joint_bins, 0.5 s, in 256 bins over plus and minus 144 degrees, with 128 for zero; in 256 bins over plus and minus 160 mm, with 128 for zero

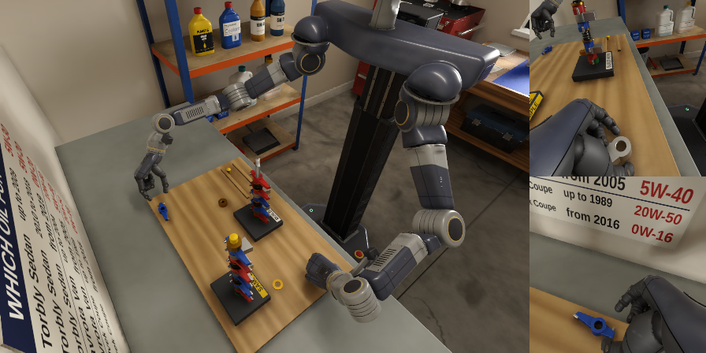R joints 36 59 -53 45 73 -53 -2, 691 -251 75, 0 47 -88, 100 0 0, 24, tips 15 19 124, 15 74 125, 6 43 74, -10 40 66, -22 40 59. L joints 58 50 -69 63 88 -103 -66, 404 271 29, -46 -11 -88, -22 98 0, 26, tips 14 -18 124, 15 -75 125, 6 -44 74, -10 -40 66, -21 -39 59. Torso joints 586. Base. Camera 792 462 808, -43 -55 -72, -79 61 1

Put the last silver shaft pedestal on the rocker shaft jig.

128 128 128 128 128 128 128 65 128 128 128 128 128 128 128 128 128 128 128 128 128 128 128 128 128 128 128 128 128 128 46 128 123 128 128 133 128 128 128 128 128 128 128 128 128 128 128 128 128 128
